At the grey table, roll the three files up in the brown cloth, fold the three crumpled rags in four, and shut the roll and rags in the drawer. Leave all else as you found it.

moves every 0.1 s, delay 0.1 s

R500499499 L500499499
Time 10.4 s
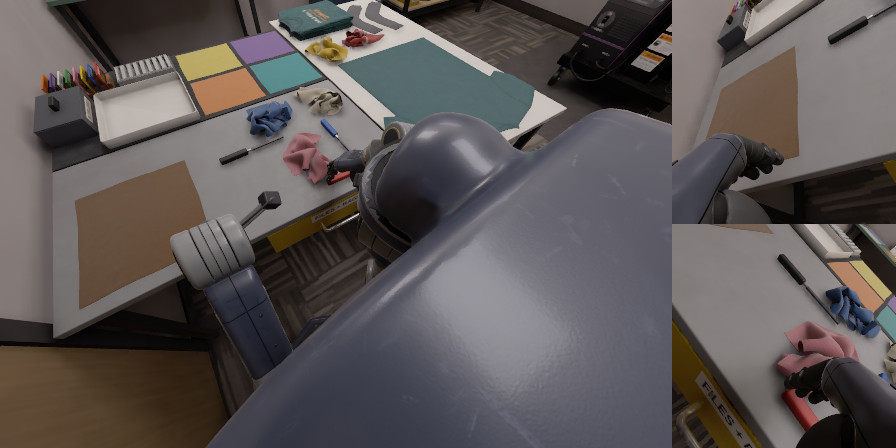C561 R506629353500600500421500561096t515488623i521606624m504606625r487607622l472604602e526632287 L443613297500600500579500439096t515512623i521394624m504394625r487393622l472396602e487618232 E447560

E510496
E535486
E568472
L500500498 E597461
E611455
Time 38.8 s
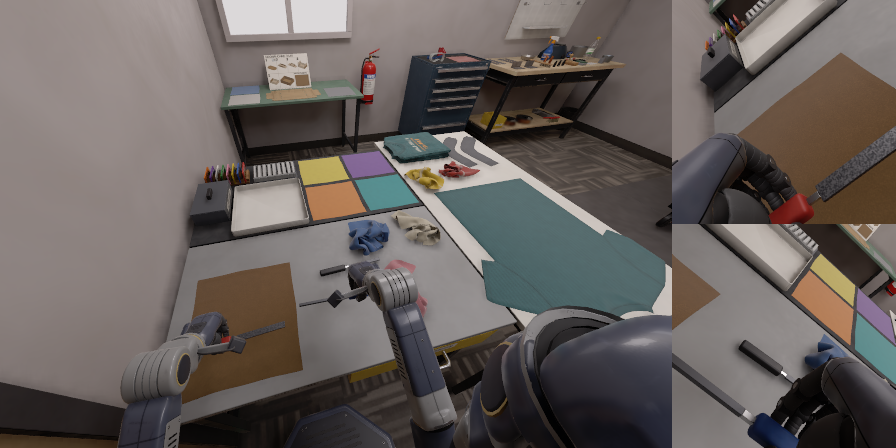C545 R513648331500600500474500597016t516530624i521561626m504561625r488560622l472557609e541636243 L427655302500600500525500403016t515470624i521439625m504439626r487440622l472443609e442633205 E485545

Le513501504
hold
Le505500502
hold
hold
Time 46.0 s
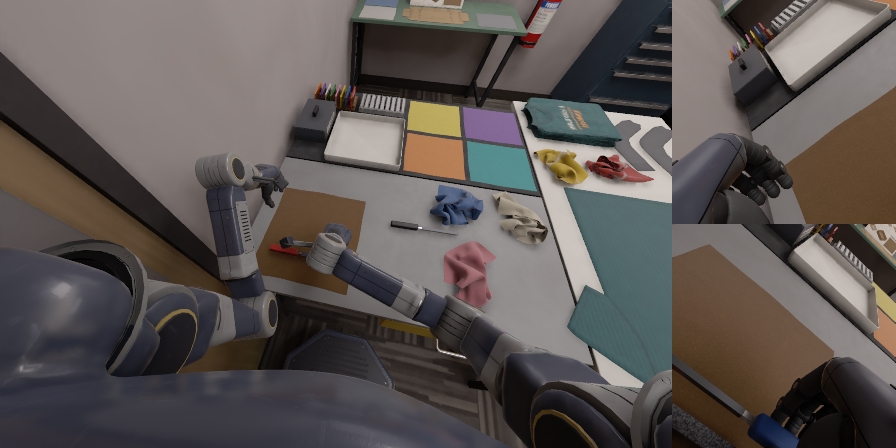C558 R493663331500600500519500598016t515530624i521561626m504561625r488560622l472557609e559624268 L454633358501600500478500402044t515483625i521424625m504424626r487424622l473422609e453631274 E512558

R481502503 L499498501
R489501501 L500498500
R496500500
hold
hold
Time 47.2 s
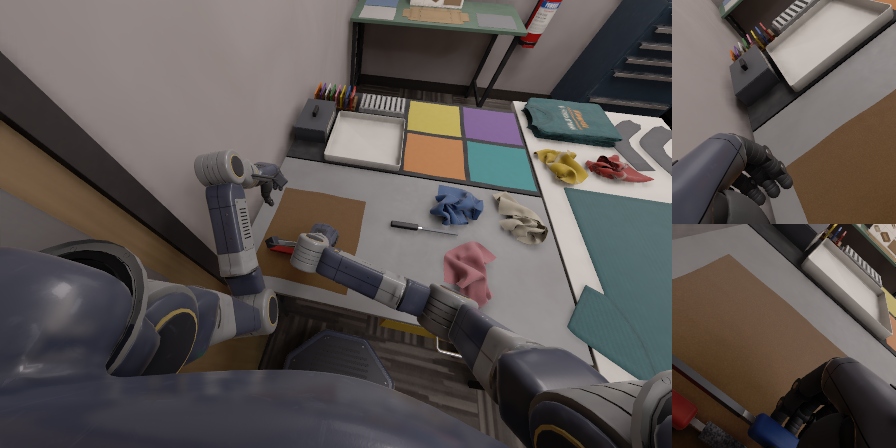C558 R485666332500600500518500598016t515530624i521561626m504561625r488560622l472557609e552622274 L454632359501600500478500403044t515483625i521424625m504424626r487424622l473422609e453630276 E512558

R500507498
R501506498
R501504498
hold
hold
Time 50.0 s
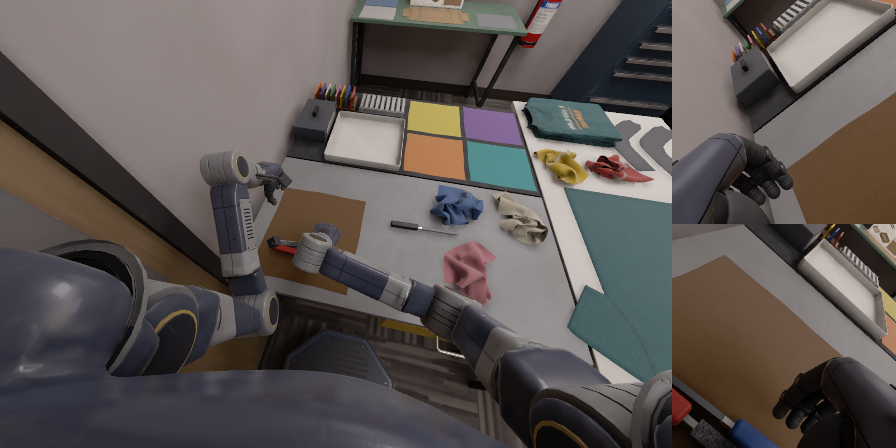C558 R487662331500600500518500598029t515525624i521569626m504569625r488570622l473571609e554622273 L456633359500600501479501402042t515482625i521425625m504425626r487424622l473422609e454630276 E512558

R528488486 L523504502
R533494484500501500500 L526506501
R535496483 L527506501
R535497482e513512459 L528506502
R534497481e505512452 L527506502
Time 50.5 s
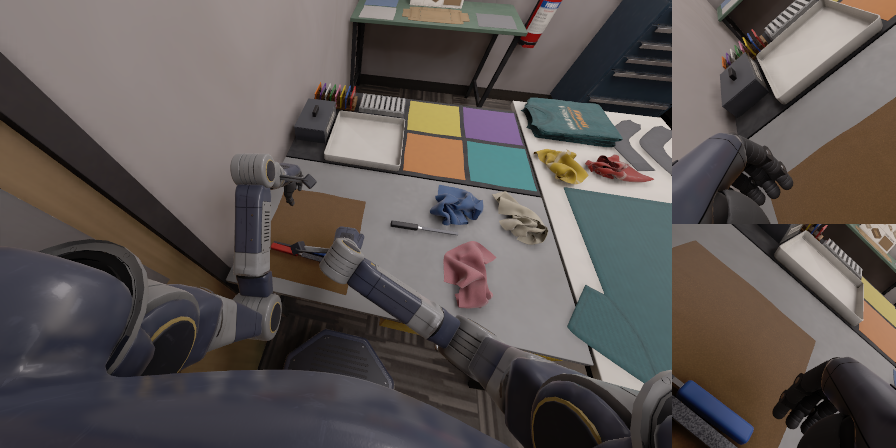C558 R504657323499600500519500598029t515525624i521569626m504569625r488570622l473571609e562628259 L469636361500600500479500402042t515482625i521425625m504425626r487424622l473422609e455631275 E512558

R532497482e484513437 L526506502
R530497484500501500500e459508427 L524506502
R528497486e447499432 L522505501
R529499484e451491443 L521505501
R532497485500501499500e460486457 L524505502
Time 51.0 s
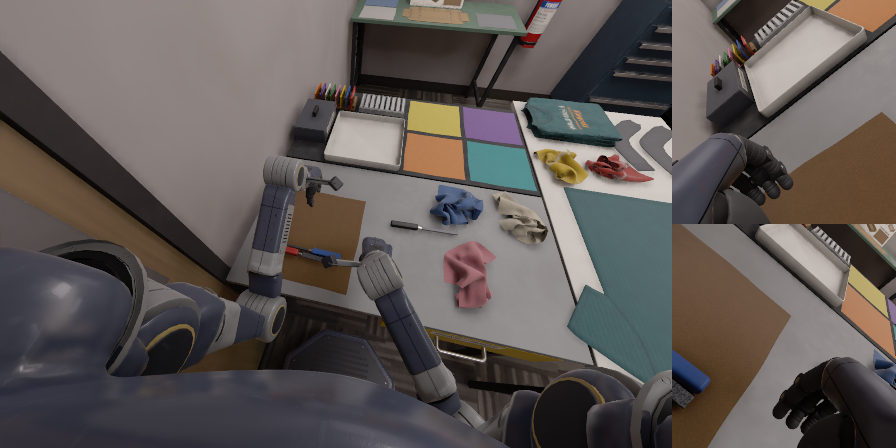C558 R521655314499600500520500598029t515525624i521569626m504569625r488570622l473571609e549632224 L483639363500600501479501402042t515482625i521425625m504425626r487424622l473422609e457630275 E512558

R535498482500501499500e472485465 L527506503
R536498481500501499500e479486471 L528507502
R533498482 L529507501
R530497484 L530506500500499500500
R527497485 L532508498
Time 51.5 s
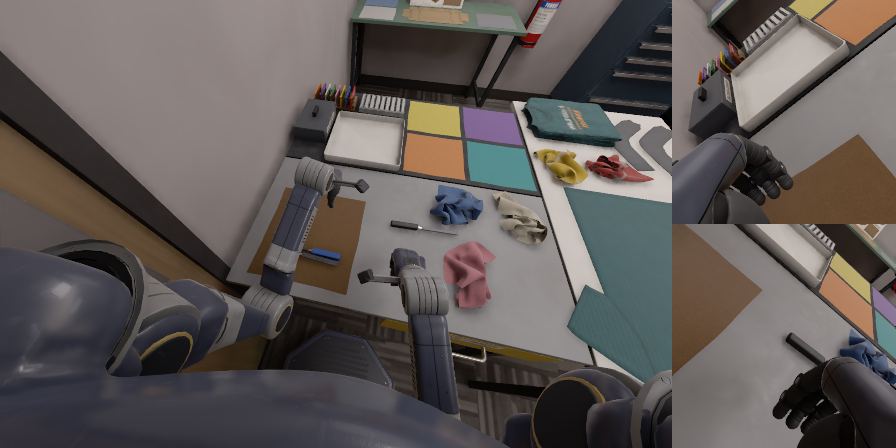C558 R539654305500600500521500598029t515525624i521569626m504569625r488570622l473571609e533625205 L498643364500600500479500402042t515482625i521425625m504425626r487424622l473422609e460629277 E512558

R523497487 L534508497
R520496488 L535508496
R519496489 L537509495
R519497489 L537509494
R518497489 L537508494
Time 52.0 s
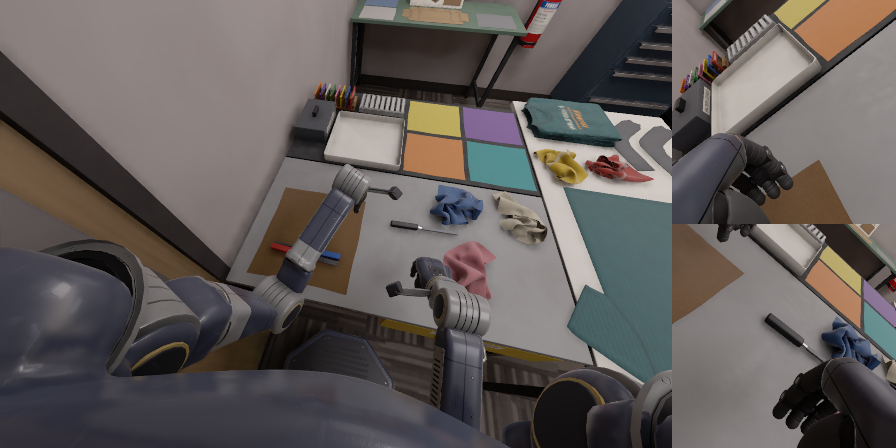C558 R551652298500600500521500598029t515525624i521569626m504569625r488570622l473571609e529621201 L518648362499600500480500402042t515482625i521425625m504425626r487424622l473422609e466627280 E512558

R518497490 L537509494
R518497490 L537509495501499500500
R518497489500501500500 L537509495
R518496489 L537508495
R518497489 L536508494
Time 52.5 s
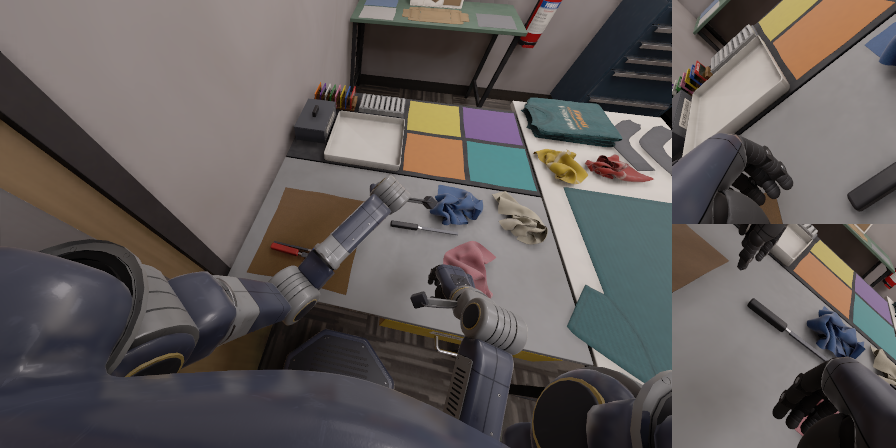C558 R562651293500600500522500598029t515525624i521569626m504569625r488570622l473571609e526620200 L538654360499600501480500402042t515482625i521425625m504425626r487424622l473422609e474623284 E512558

R518497489 L536509494
R518497490e503503502 L536509495500499499500
R517497490e508503500 L534509495
R515497491e508503500 L530509495
R511497493 L522511496
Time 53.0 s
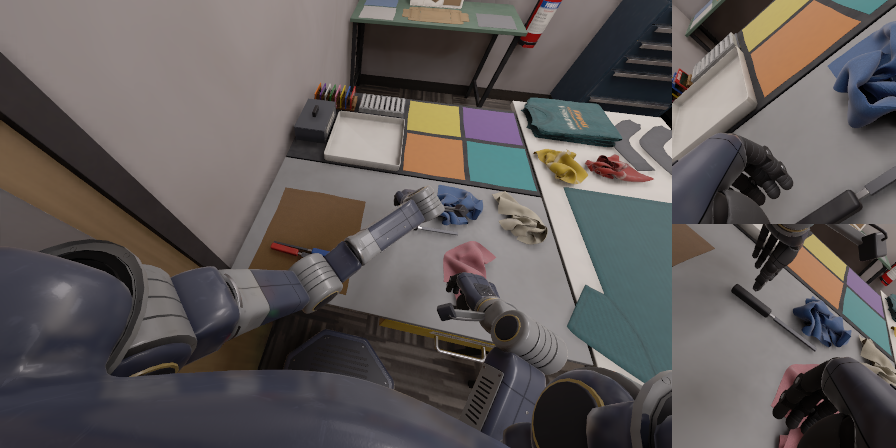C558 R572649287500600500522500598029t515525624i521569626m504569625r488570622l473571609e527621200 L558659357499600500481500402042t515482625i521425625m504425626r487424622l473422609e486615287 E512558

R507497495 L514512498
R504498496 L506513499
L501514500
R500499499 L499515499
R500499499 L499513499
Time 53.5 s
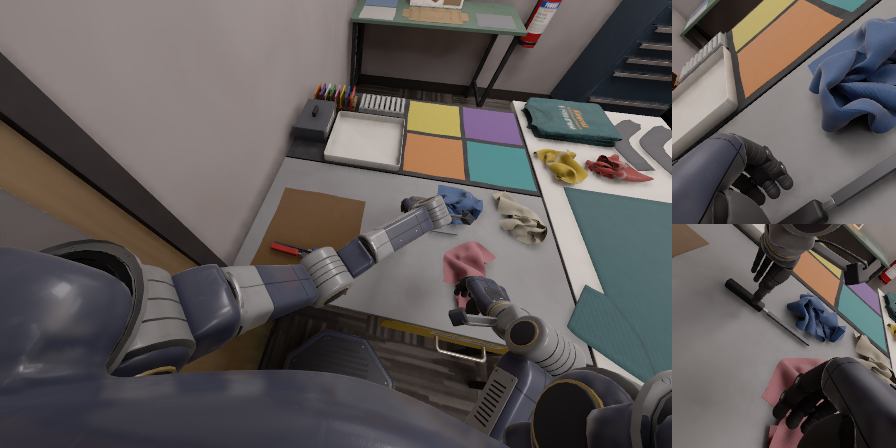C558 R575648286500600500522500598029t515525624i521569626m504569625r488570622l473571609e528621201 L564667356499600500481500402042t515482625i521425625m504425626r487424622l473422609e491611289 E512558

R501499498 L499512499
L499510500
L499506500
L499503500
L499501499
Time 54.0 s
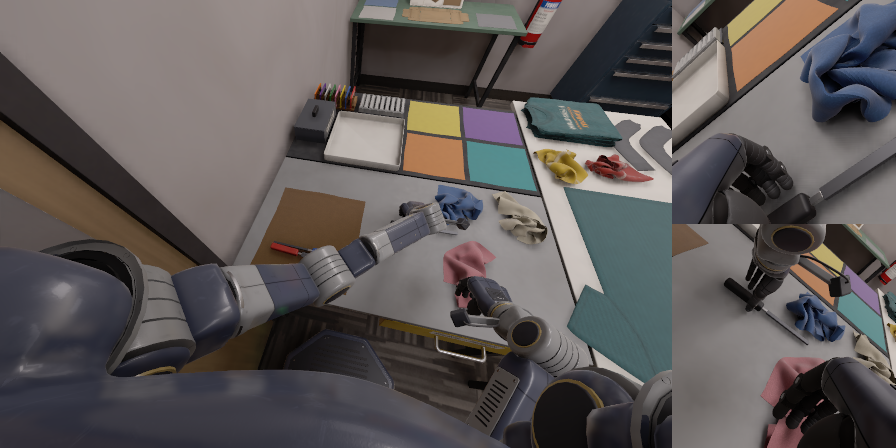C558 R575648285500600500522500598029t515525624i521569626m504569625r488570622l473571609e528622202 L564673356500600500481500402042t515482625i521425625m504425626r487424622l473422609e492610289 E512558

hold
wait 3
L498499499
R498499499 L497499500
hold
hold
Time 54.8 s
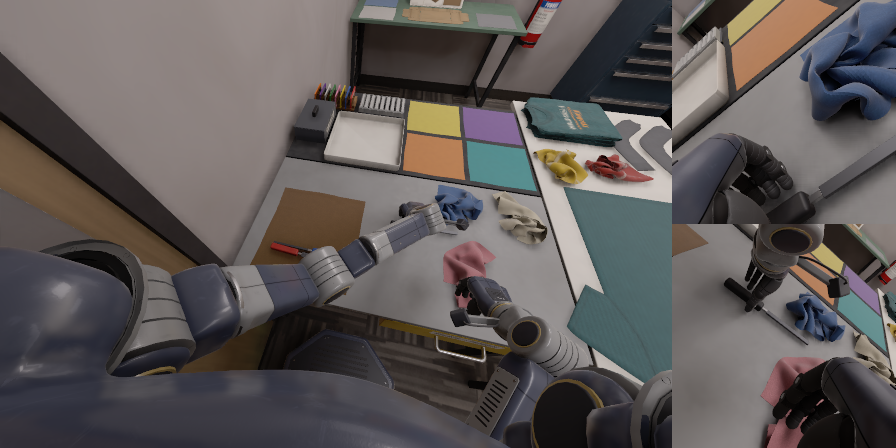C558 R575648285500600500522500598029t515525624i521569626m504569625r488570622l473571609e528622202 L564673356500600501481501402042t515482625i521425625m504425626r487424622l473422609e492610289 E512558

hold
L500498499t500493500i500507500m500507500r500507500l500506500
Lt500487500i500512500m500513500r500513500l500512500
L499498499499500500500t500488500i500513500m500513500r500513500l500512500
Lt500496500i500504500m500502500r501507499
Lt501490497i500505498m500502498r501506499l500506500
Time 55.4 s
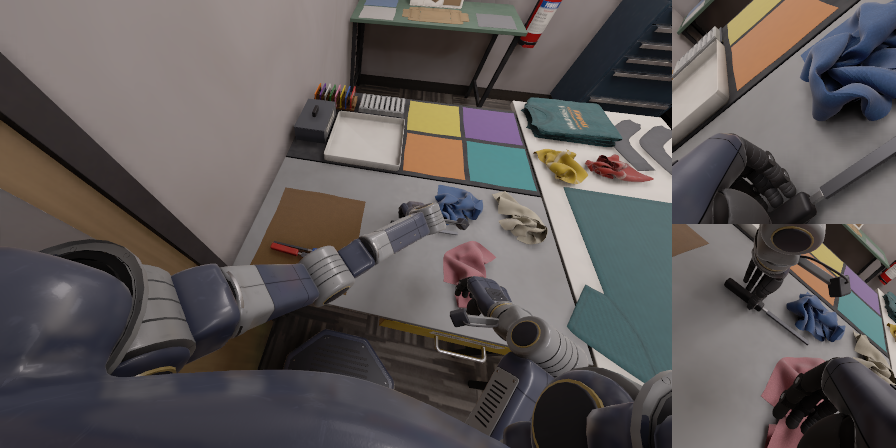C558 R575648285500600500522500598029t515525624i521569626m504569625r488570622l473571609e528622202 L564673356500600500481500402020t515471625i521436626m504436626r487436622l472433609e492610289 E512558

Lt502476491i499511496m500506497r500504500
Lt504466484i499518493m501510496r500505498
Lt503467484i499520492r501506498
Li500522492m501510496r501507498l500501500
Lt502468485r501505498
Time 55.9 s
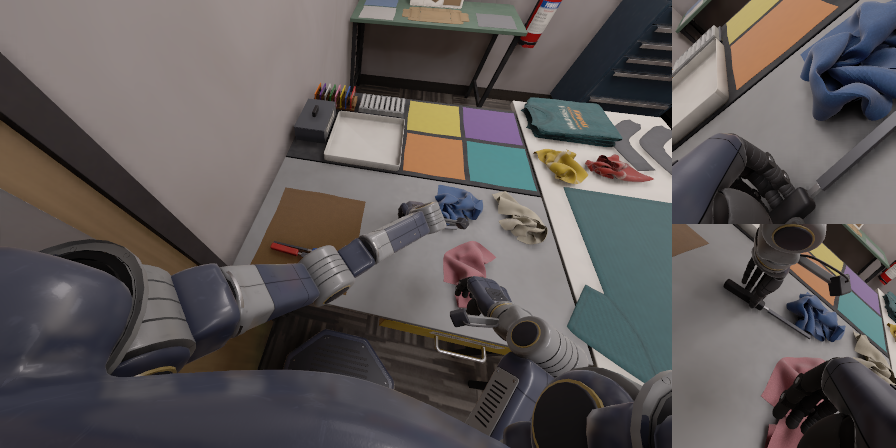C558 R575648285500600500522500598029t515525624i521569626m504569625r488570622l473571609e528621202 L564673356500600500481499402015t517466623i520436625m504437625r487439622l472439609e492610289 E512558

L499499499t501469485r500506498
Lt501470486i497520492
Lt500471488i497519493m500508497r500505498
Lt500473488i498518493
Lt499474489m500507497
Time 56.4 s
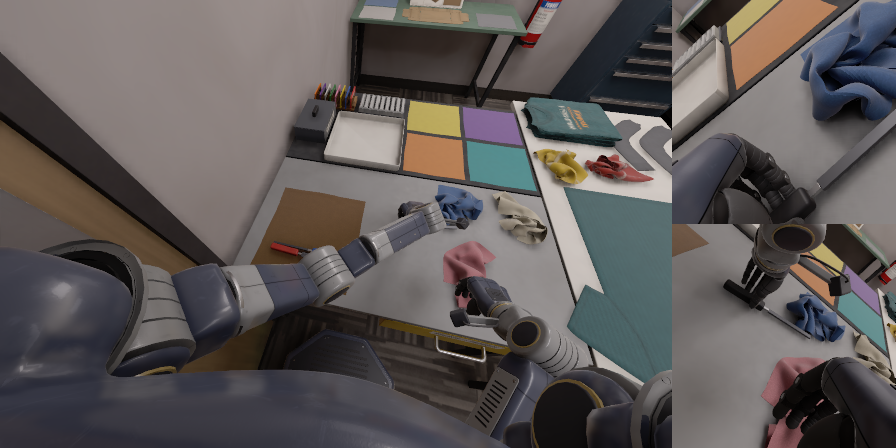C558 R575648285500600500522500598029t515525624i521569626m504569625r488570622l473571609e528621202 L564673356500600500481500402015t517467624i520437625m504438625r487441621l472440609e492610289 E512558

Lt499475490i500517494
Lt499476490m500506498r501503499
hold
Lt498476491i500516494
L499495499
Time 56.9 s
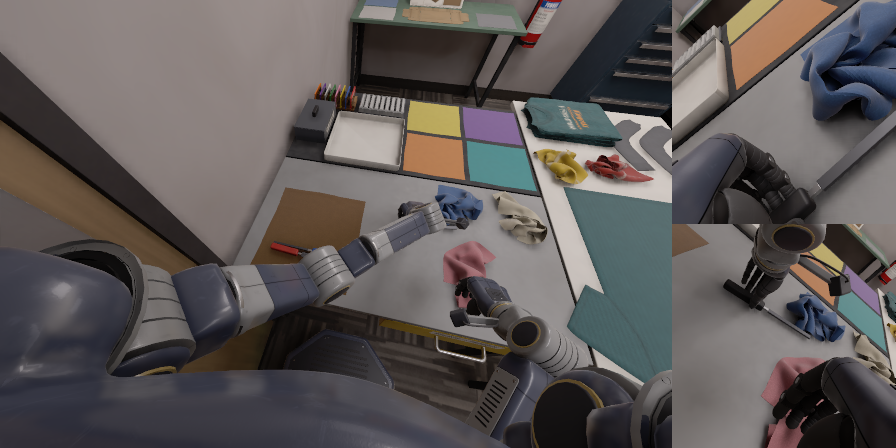C558 R575648285500600500522500598029t515525624i521569626m504569625r488570622l473571609e528621202 L564673356500600500481500402015t517467624i521437625m504438625r488440622l472440609e492610289 E512558

L498490499
L497482499
L495475498
L491474497
L484478496501501500500
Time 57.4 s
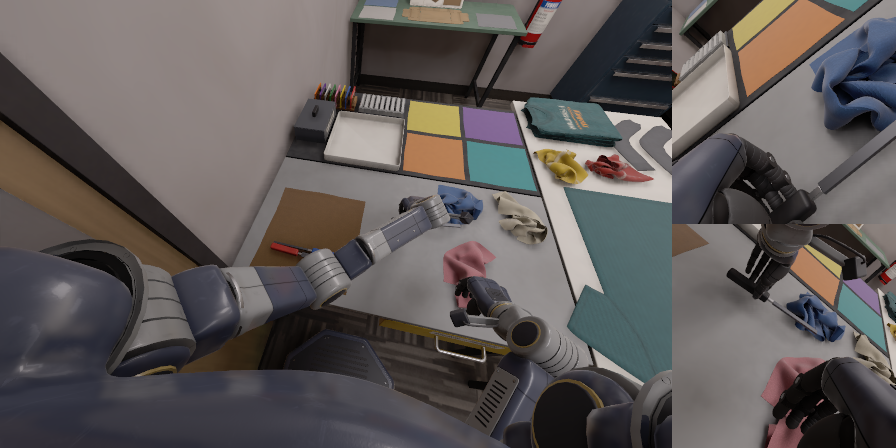C558 R575648285500600500522500598029t515525624i521569626m504569625r488570622l473571609e527621202 L562664356500600500481500402016t516468624i521438625m504438625r488440622l472440609e490612288 E512558

L476485495
L470492493500501500500
L466496493
L464498493500501500500
L463499493
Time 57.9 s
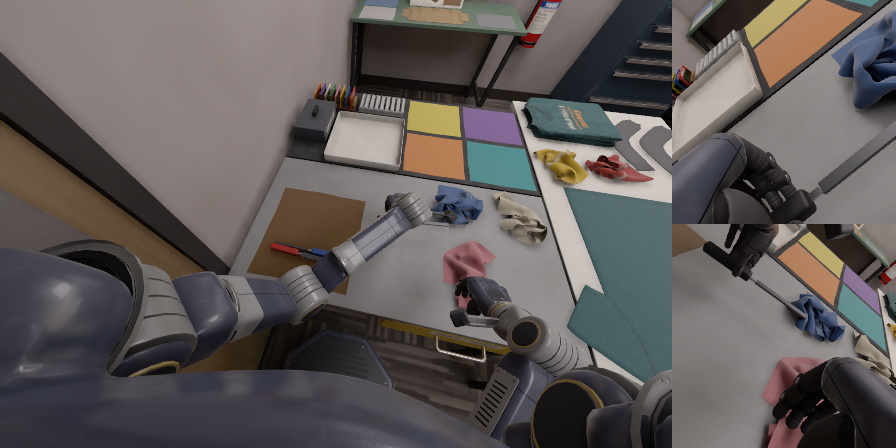C558 R575648285500600500522500598029t515525624i521569626m504569625r488570622l473571609e528621202 L547658353500600501480501402015t516468624i521438625m504438625r488440622l472440609e479621283 E512558

L463500493499501500500
L463500493
L464500493500501500500
L464499492
L463499492500501501500
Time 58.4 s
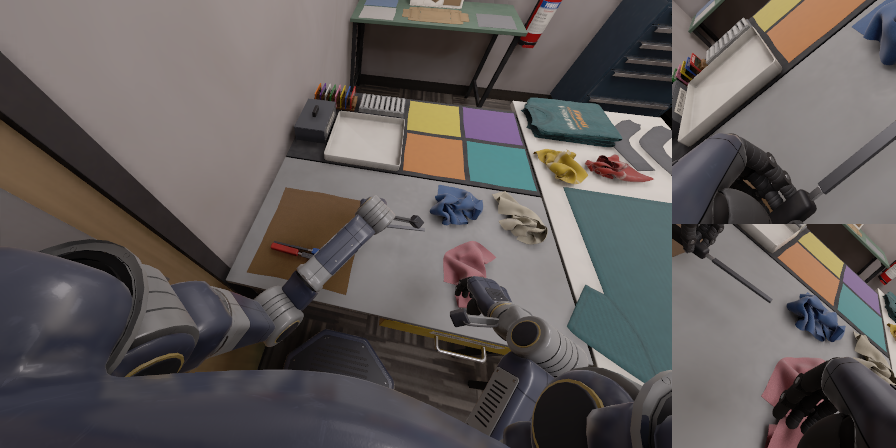C558 R575648285500600500522500598029t515525624i521569626m504569625r488570622l473571609e528622202 L527659349501600500478500402015t516468624i521438625m504438625r488440622l472440609e465629275 E512558

L464500493
L464500493500501500500
L464499493500501500500
L463499493500501500500
L464500493500501500500
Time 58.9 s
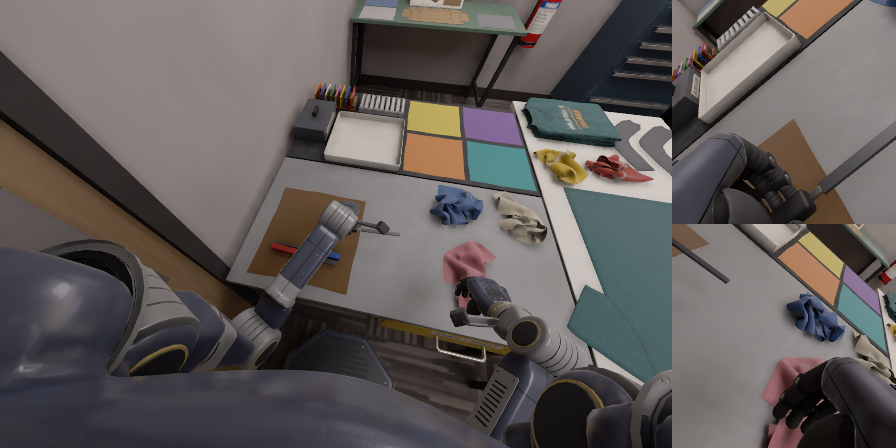C558 R575648285500600500522500598029t515525624i521569626m504569625r488570622l473571609e528622202 L507658346500600500476501403015t516468624i521438625m504438625r488440622l472440609e454633264 E512558

L464500492500501501500
L463499492500501501500
L464500493500501500500
L464501494500501500500
L464503495500501500500
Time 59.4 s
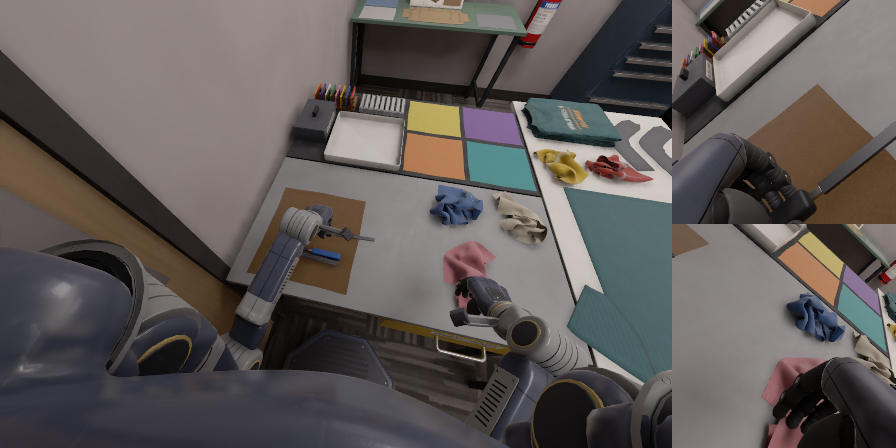C558 R575648285500600500522500598029t515525624i521569626m504569625r488570622l473571609e528622202 L487659342500600501474501403015t516468624i521438625m504438625r488440622l472440609e446633253 E512558

L465506497500501500500
L466508499500501500500
L468508499
L473507499
L481505500500501501500
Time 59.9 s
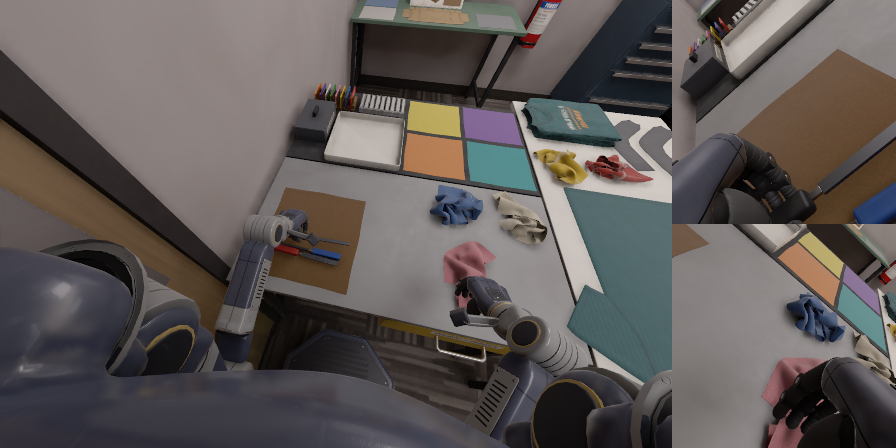C558 R575648285500600500522500598029t515525624i521569626m504569625r488570622l473571609e528622202 L468663342500600500472500404015t515468624i521438625m504438625r488440622l472440609e444632244 E512558

L489503500
L495501500500500500500
L498500499
hold
hold
hold
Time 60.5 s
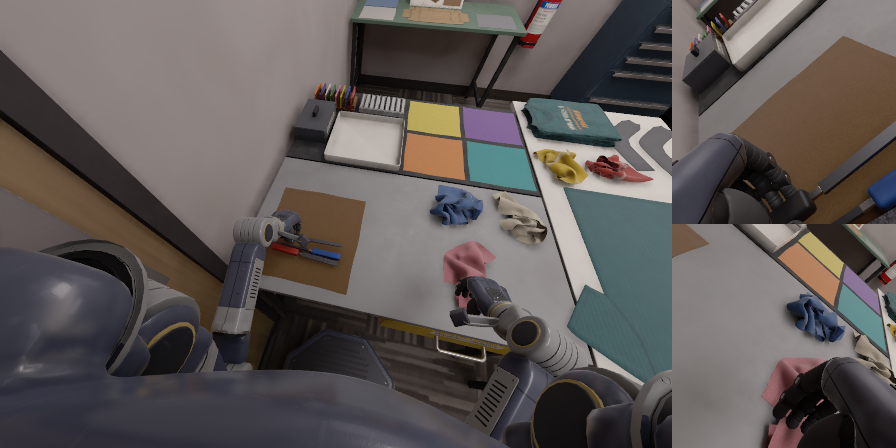C558 R575648285500600500522500598029t515525624i521569626m504569625r488570622l473571609e528622202 L464664342500600500472500404015t515468624i521438625m504438625r488440622l472440609e445632243 E512558

hold
L501499499t498475490i499514495m501507497r500505498
L502499499
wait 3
L499502499
L499504499500501500500
